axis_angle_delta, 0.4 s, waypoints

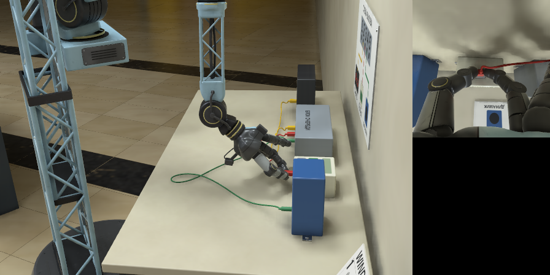R 493 -575 832, 62 -39 -68, 54 84 1, 9, tips 0 -18 175, 30 126 156, 0 14 177, -30 127 155. Base. Camera -224 -1783 1579, 33 85 -41, 92 -39 -5

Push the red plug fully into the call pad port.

position: 0.6 -0.6 0.0; rotation: -0.56 -0.78 -0.30 0.5; gripper: 0.0; thumb: 0.0 2.5 -1.2; index: 0.0 0.0 0.0; middle: 0.0 -3.8 -2.2; ring: 0.0 0.0 0.0
base: 0.0 0.0 0.0
